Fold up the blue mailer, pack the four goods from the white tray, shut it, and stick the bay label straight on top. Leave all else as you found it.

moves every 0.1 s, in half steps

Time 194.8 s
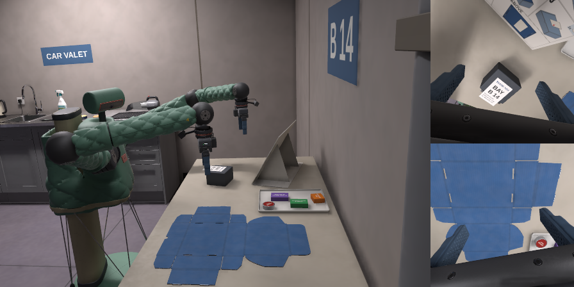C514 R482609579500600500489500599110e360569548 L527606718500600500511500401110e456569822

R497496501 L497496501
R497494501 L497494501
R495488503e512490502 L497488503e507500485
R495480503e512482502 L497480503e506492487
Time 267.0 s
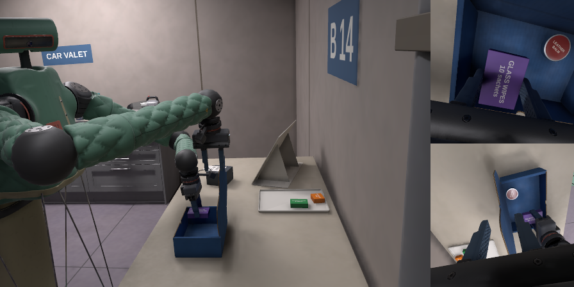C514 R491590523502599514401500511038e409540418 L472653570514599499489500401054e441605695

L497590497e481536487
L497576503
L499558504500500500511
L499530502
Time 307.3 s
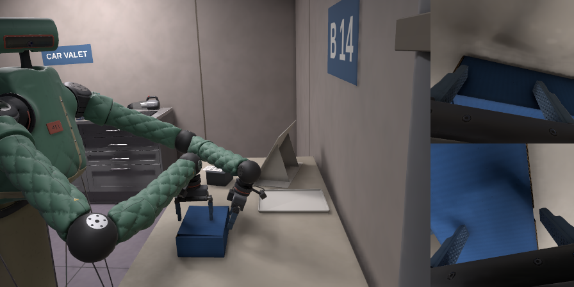C514 R469651559501600500401501511110e415601445 L502660569463593505489500401101e452601672

R498512499
hold
R498506499
hold
hold
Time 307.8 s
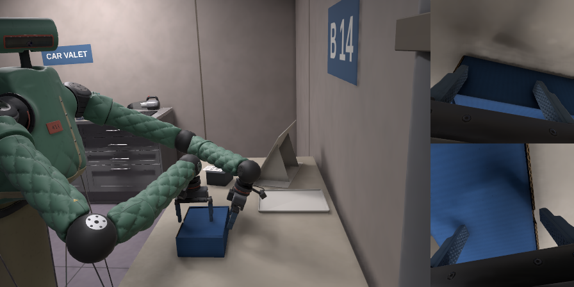C514 R469652559502600500401502511110e414601445 L502660569463593505489500401101e452601672

R494476492501500504487 L520476503499502497497
R494452479501500504468 L544454508499504496488
R503450448 L543442536498512489500
R511470417499502502475 L525446563496522482491
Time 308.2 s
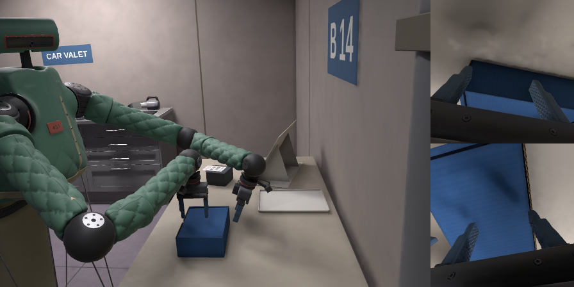C514 R469647556501600500401501511077e413598441 L508654570465593505486500401089e454597673

R515480399 L518444584493526477500
R516482398500502500481e460468438 L517446588493528477490
R517484400e460468442 L517450586493526477500
R522486398500502500481e461468447 L520452578494526479500
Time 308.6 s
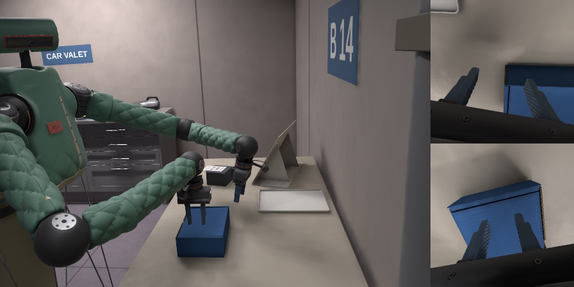C514 R473643532501600500401501512038e403591427 L513642589484599505466499406070e451589692

R522486398e459474452 L512468551496518486500
R521484395498502499481e460474455
R519484394 L497498501
R518486403500502500500
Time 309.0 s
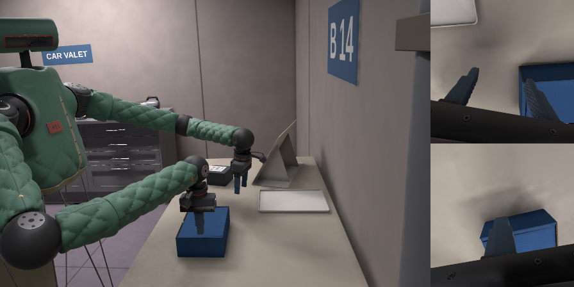C514 R478640511500600500401500514000e394584416 L515639595491599504458500409070e449586698

R510490440
R503494480
hold
hold
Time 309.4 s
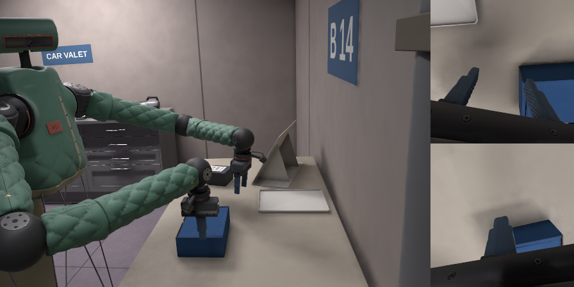C514 R479639502500600500401500514000e390582413 L515638595491599505458500409070e449586699

L497498501
hold
B500504501
B501515503
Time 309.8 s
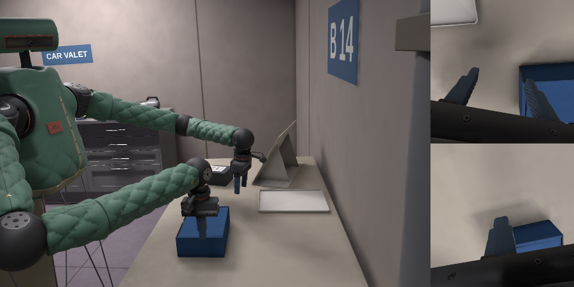C514 R479639503500600500401500514000e390582413 L515638596490599505458500409070e449586699

B502529505
B502539507
B502545509
B503543508
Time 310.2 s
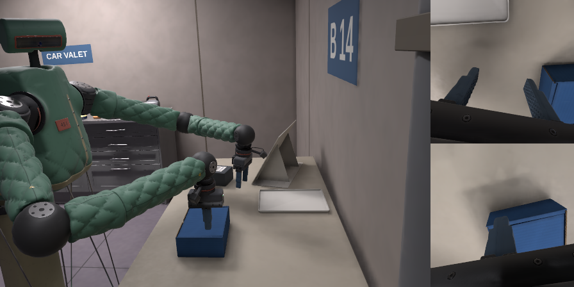C514 R484639522500600500401500512000e397583430 L517639615490599504460500408070e449586717

B502535507
R496500488 B501521505
hold
hold
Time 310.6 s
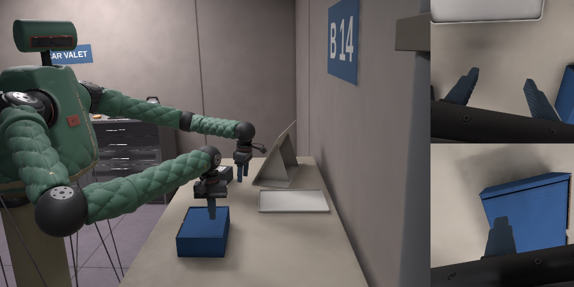C514 R487639534500600499401500511000e400582440 L519639628490599504461500408070e450586727

hold
hold
hold
hold
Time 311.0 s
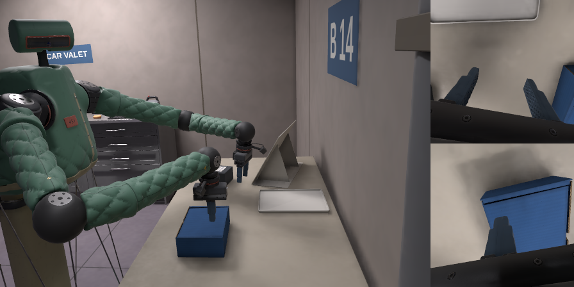C514 R487639533500600500401500511000e401582440 L519638627490599504461500408070e449586728

hold
hold
hold
R497498497 L475500542504518487495
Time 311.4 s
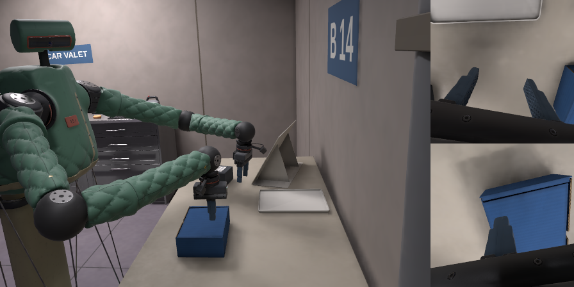C514 R487639533500600500401500511000e401582440 L519639627490599504461500408070e450586728

R495498496 L452502587507536473490
L441502611509544467500
R495494503500502500500 L440502609509546467495
L444502604511546468500e421468604
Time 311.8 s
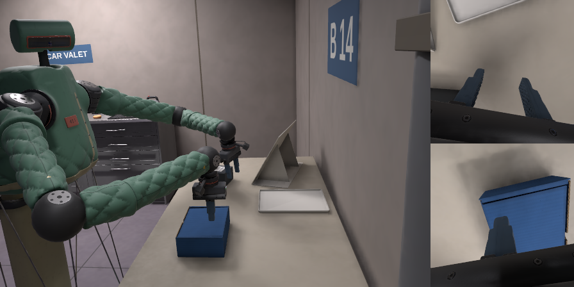C514 R486639533500600500401500511000e400582439 L508639647514599510438516423056e436582750

R501500498 L443502601511546468495e410464605
L443500599511544468500e400464602
L442500597511544468495e392464596
L442500598509544467500e382454593
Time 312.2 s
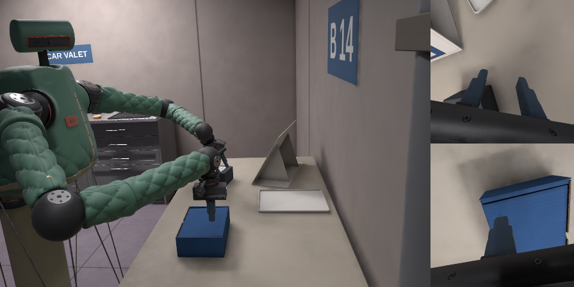C514 R486639533500600500401500512000e400583440 L498640665537592509424536445045e413573773

L442500598509544467495
L443498595509544467500
L440498596511546468495
L439498593511546468500
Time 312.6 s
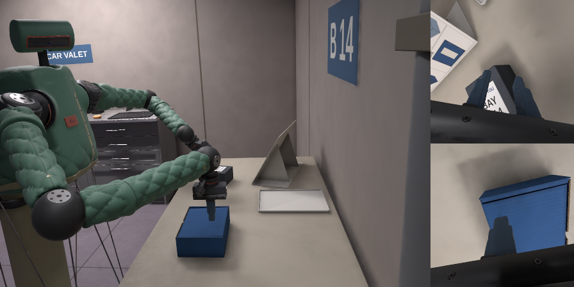C514 R486639533500600500401500512000e400583440 L486640686560580499422557474035e384560792

L438496591509544467495
L441496588508542469500
L442496586510542470495
L451496570509536473500
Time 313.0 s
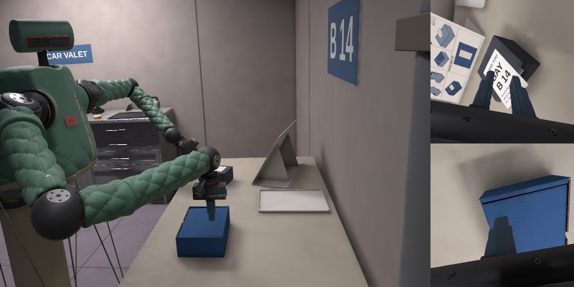C514 R486639533500600500401500512000e400583440 L474640706574565482434575502025e357541800

L459498552504528480500
L468496544504524482500e454476504
L469496542505522485500e453486503
L476496528504516489500
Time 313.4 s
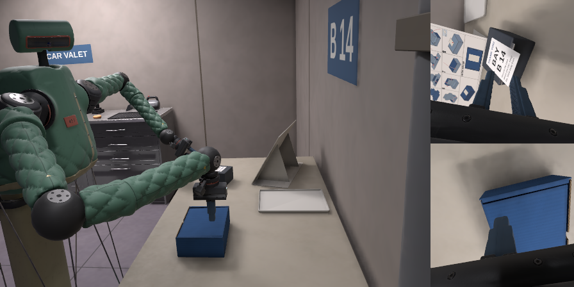C514 R486639533500600500401500512000e400583440 L466640718578555469448584518026e344533801

L488498511
hold
hold
hold
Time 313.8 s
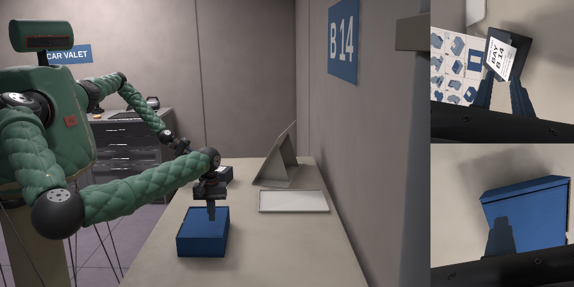C514 R486639533500600500401500512000e400583440 L463640721578553466452585521026e342533801

hold
hold
L497494497
hold
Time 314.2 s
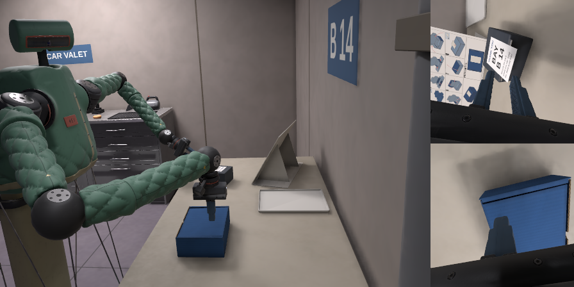C514 R486639533500600500401500512000e400583440 L464640720578553466452585521026e342533801

hold
hold
L505510497497498491500
L512524496493498483500
L515530492491500478500
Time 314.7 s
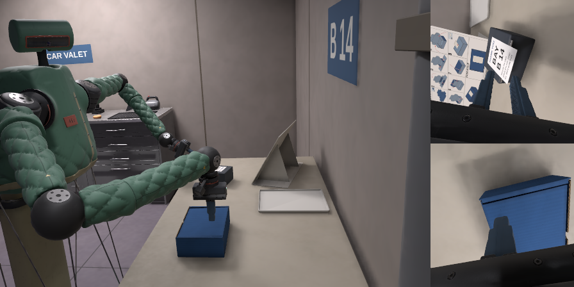C514 R486639533500600500401500512000e400583440 L465643720581547465457588519026e345536801

L515528492489500475500
L523528487488500473500
L534526482489502471495
L544520477490502473500
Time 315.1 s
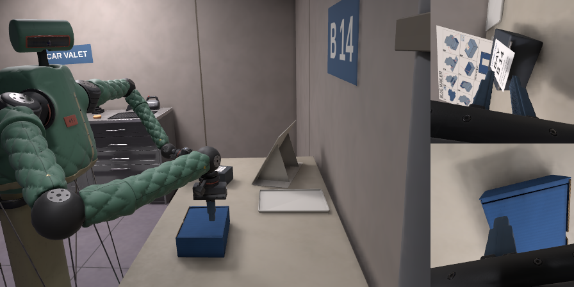C514 R486639533500600500401500512000e400583440 L469648718587531462472595512026e357544800

L544514477490500480475
L527504484496498488500
hold
L498494499
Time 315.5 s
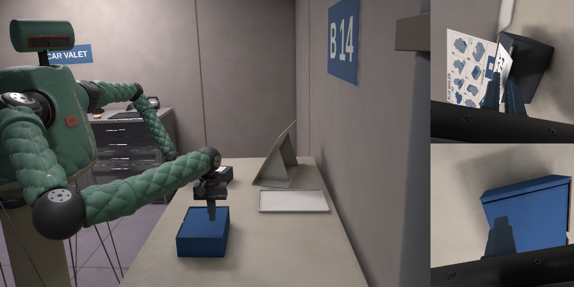C514 R486639533500600500401500512000e400582440 L477652715590517461484598507000e365550798

L496496499500500500500
L496496499
hold
hold
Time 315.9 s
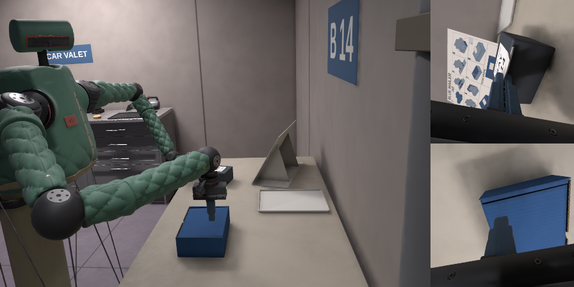C514 R486639533500600500401500512000e400582440 L477651714591517461484599507000e366550798

hold
hold
hold
L496490501
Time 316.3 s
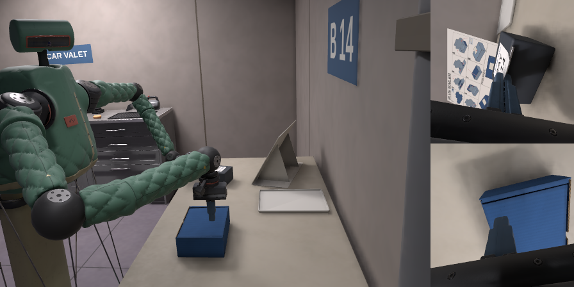C514 R486639533500600500401500512000e400582440 L477651714590517461484598507000e366550798

L493484502
L486480504
L481480506
L476478509
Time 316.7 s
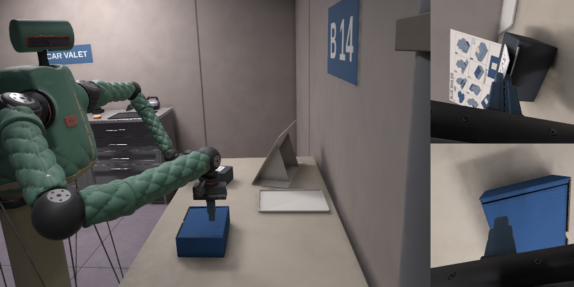C514 R486639533500600500401500512000e400582440 L475649715590517461484598507000e362548799

L472474509
L463466515
L454460516
L456452506
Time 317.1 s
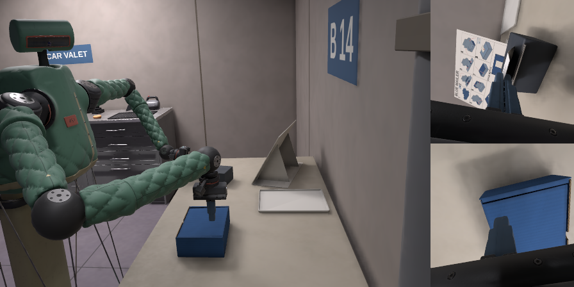C514 R486639533500600500401500512000e400582440 L468642719590517461484598507000e353542800

L466452489
L487472451500498500500
L507498416500494500500
L520510397500494500500
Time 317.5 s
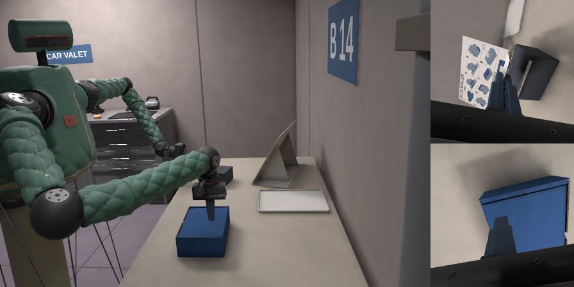C514 R486639533500600500401500512000e400583440 L464637709591517463484598507000e353542800

L520512397500494500500
L519508394500494500500
L516506396501494498500e607560471
L514506397501494498500
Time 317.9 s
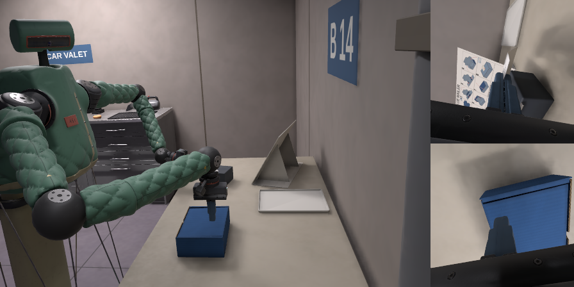C514 R486639533500600500401500512000e400583440 L469640688593517467484598506000e372554796

L516506396500494500500
L512508394499494502500
L512504394500494500500
L509502393500494500500e605562438
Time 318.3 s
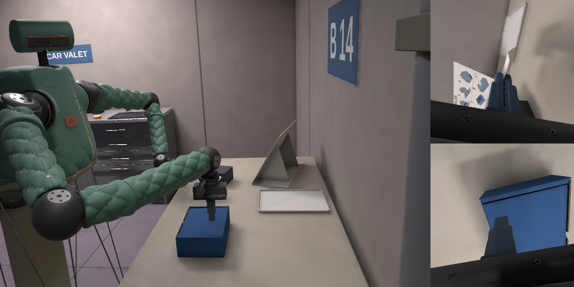C514 R486639533500600500401500512000e400583440 L472642666594517471483598505000e393567787

L506500394500494500500e603560431
L506496394501494498500e599560426
L503496398500494500500e592560421
L500492392500494500500e590560414
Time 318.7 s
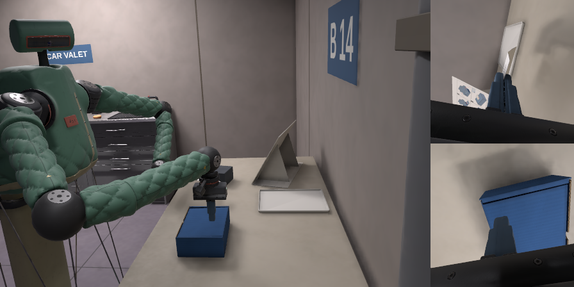C514 R486639533500600500401500512000e400583440 L474642645595517475483598505000e412579772

L498490394500494500500e584560408
L497488396500494500500e578556406
L495488397500496500500e571554403
L493486394500494500500e566556398
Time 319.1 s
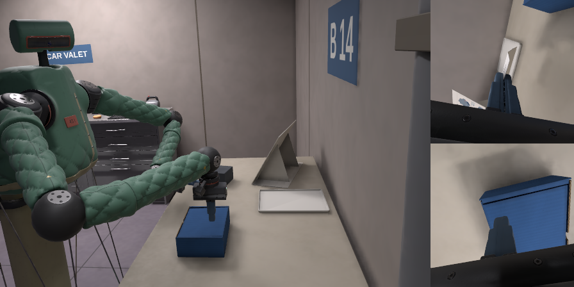C514 R486639533500600500401500512000e400583440 L474640625596518479483598504000e428591753

L491488396500494500500e561552394
L491488396498494499500e557550388
L490490398501494498500e550548388
L490490398500494500500e543546386
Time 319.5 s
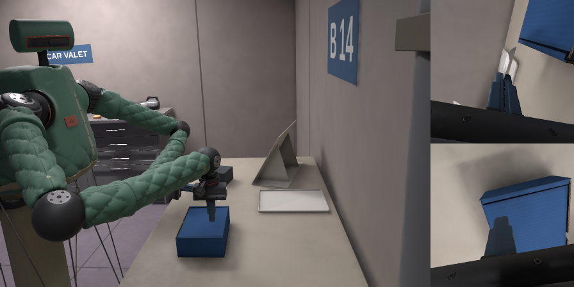C514 R486639532500600500401500512000e400583440 L472638600597517484483598503000e440602730

L490490398500494500500e538542386
L490494399e529540388
L491494400500496500500e525536388
L491496400498496499500e519532386
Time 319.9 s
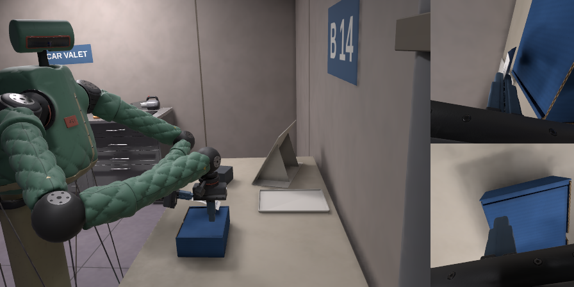C514 R486639532500600500401500512000e400583440 L471637578598517487483598503000e446611706

L490500398498496499500e515530387
L488504397500498500500e510528389
R496496505 L490504406e504522400
L492502442
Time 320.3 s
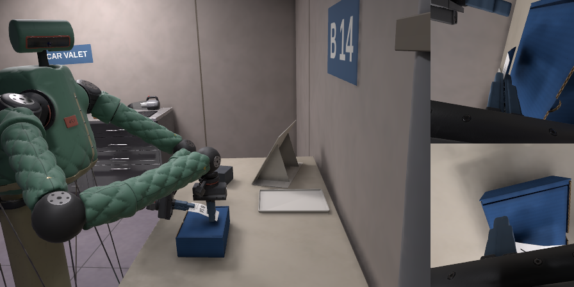C514 R486639532500600500401500512000e400583440 L469638559598517489483598502000e449617683

L496500482
hold
hold
hold
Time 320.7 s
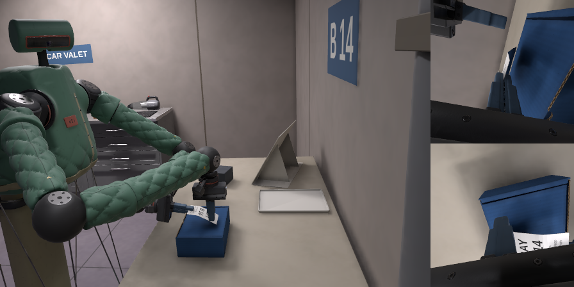C514 R486639533500600500401500512000e400582440 L469638554598517489483598502000e448618680

hold
L499498502
R499498502
L499498504
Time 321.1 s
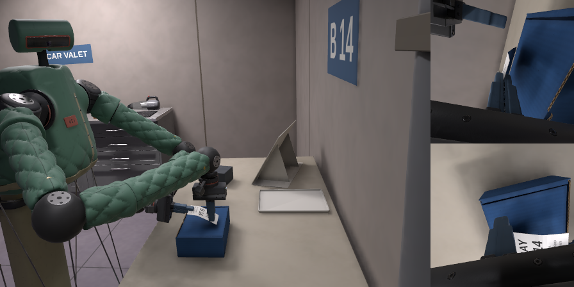C514 R486639533500600500401500512000e400583440 L469639554598517489483598502000e448618680

L499498504
hold
hold
R500498525500498500500 L497508503
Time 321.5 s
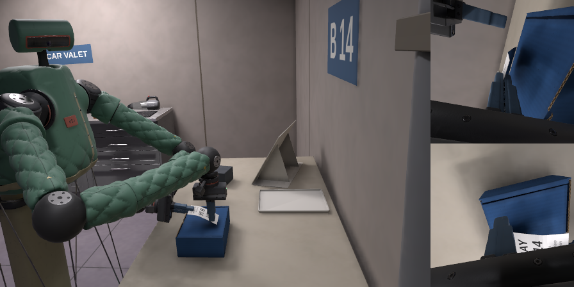C514 R486639533500600500401500512000e400583440 L469639554598517489483598502000e448618681

R502500549 L497520503
R504504569 L496526505
R505508573 L494524504
R500518568 L491520503
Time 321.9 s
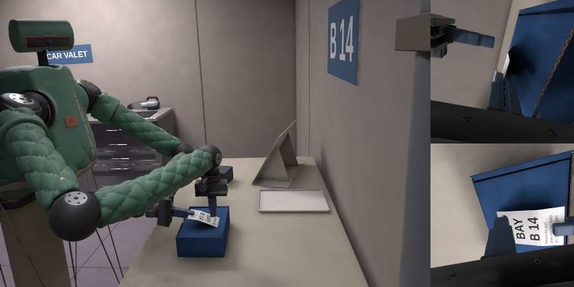C514 R487640543500600500401500511000e408586447 L469643554598517489483598502000e446620681

R497526552 L491518501e497504495
R496534530 L491516501
R499538515 L494514500
R498534506
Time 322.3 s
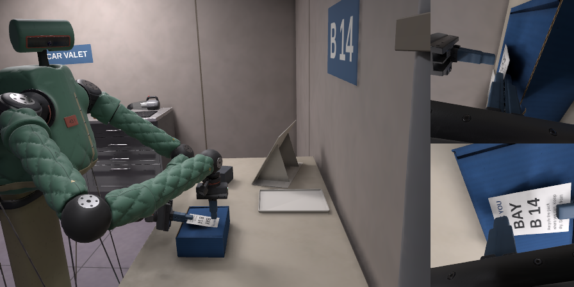C514 R487647552500600500401500511000e410591452 L467648554598517489483598502000e446621680

R497526503 L497500503
R499518502 L497498503
R499512502 L497498503500500500510
L497496501500500500509
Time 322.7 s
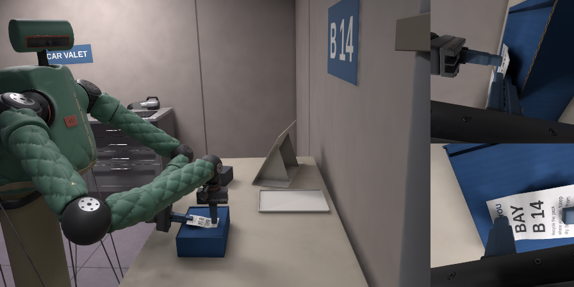C514 R487652552500600500401500511000e410593453 L467649554598517489483598502000e445621681

R499510502 L497494501
L495494503
L489494502
L469494504
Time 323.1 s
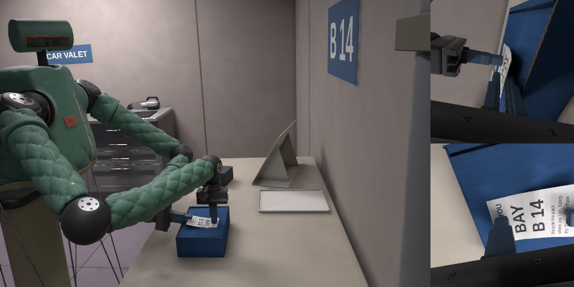C514 R487652552500600500401500511000e410593453 L466648554598517489483598502008e445622680

R499506502 L447492507
R497494503 L427486509e458550505
R488482504 L422480514497502501506e430576519
R464476507 L449482525492506512500e440556545
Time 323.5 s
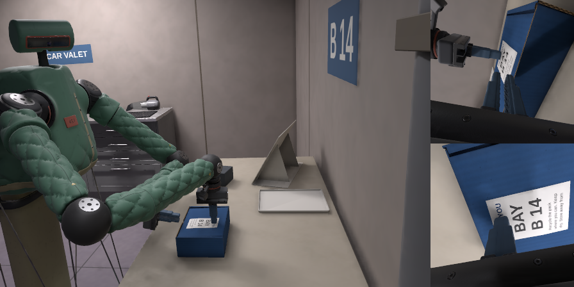C514 R486651553500600500401500511000e410593453 L453646556598518488482598502008e437632682

R442480508 L485482537484510522511
R449502506e487500489 L502486543480512527500
R473520504 L504488544479512531506
R491524503 L507488542479514531500
